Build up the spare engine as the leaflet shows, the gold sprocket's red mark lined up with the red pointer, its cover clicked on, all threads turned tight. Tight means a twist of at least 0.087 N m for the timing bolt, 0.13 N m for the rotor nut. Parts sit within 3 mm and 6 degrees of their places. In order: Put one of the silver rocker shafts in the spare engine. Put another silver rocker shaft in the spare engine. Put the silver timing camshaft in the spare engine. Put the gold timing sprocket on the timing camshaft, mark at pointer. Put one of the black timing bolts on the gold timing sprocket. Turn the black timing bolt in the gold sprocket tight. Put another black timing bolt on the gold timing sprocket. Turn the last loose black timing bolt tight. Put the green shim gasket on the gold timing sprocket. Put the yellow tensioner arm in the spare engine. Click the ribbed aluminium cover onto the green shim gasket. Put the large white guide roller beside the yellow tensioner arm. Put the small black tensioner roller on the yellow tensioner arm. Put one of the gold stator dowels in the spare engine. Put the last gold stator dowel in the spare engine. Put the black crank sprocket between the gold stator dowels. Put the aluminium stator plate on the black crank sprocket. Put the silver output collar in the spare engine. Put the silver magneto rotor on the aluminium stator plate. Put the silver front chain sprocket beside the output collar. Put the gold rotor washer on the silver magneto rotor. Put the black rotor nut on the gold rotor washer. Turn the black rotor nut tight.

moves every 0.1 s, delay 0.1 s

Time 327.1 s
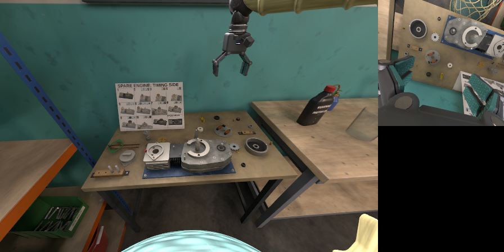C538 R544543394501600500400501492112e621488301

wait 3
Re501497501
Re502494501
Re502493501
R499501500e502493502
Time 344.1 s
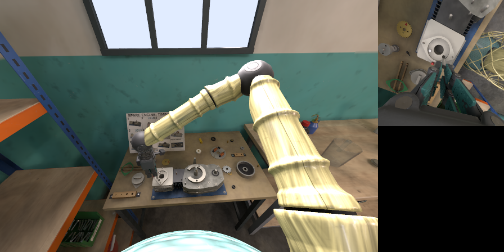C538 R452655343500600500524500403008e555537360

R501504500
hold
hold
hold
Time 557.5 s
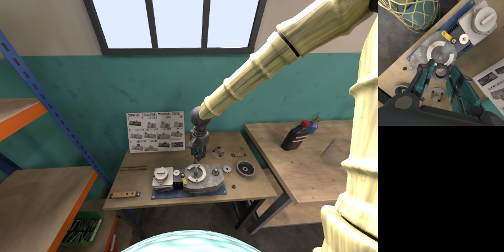C538 R511635355501600500442500582037e575482321

R498550497500503501500e461516526
R500543500e467518524
R500532499e473514517
R500516499
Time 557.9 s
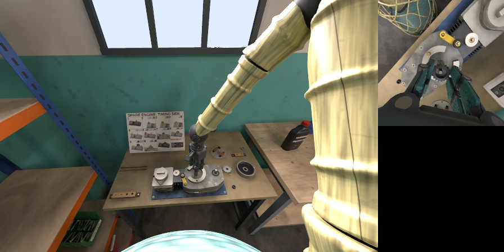C538 R510654353500600499445500583037e561489330

hold
R500499500
hold
hold
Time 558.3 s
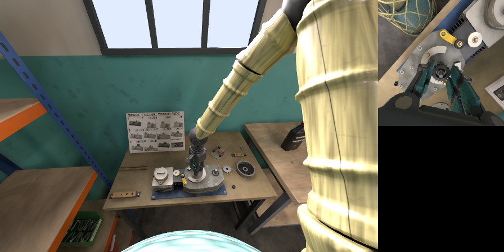C538 R510655353500600500444500583037e559490331

R500502500
R500504500500501500500
R500505500
R500505500
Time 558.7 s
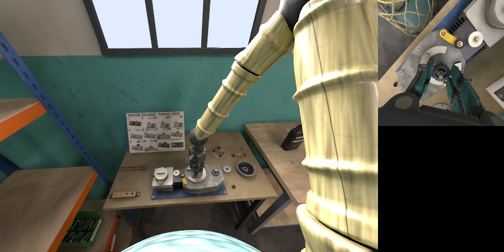C538 R510657354500600500445500584037e557490331

R500505499
R500505499
R500506500
R499506500
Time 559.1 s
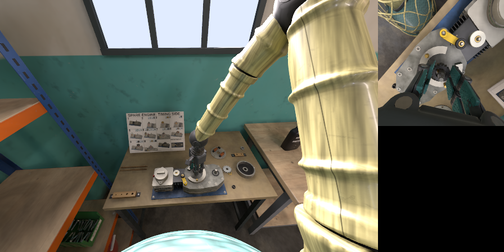C538 R510659353499600500445500584037e555492332

R500505500
R500505500
R500505500
R500505500
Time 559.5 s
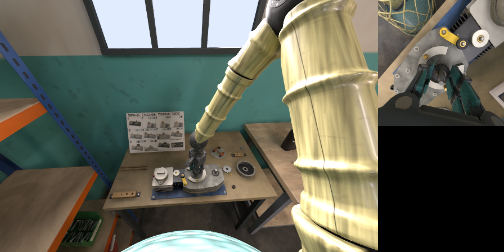C538 R510662353500600500445500584037e552493334

R500505500
R500506500
R500506500e497505504
R500504500e499504503
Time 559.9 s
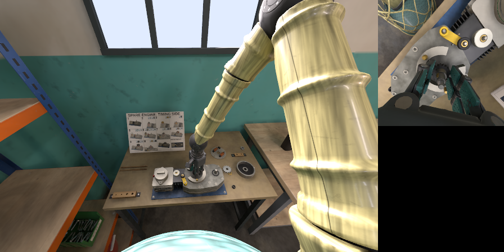C538 R511664353500600500445500584037e551495335

hold
hold
hold
R500500500500500500510
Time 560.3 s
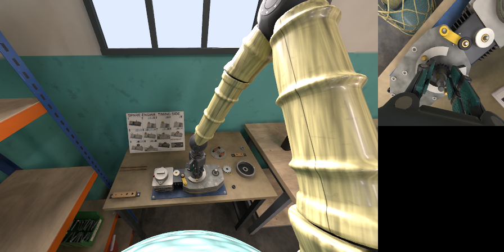C538 R511665353500600500445500584037e550495335

R500500500500500500508
hold
hold
hold
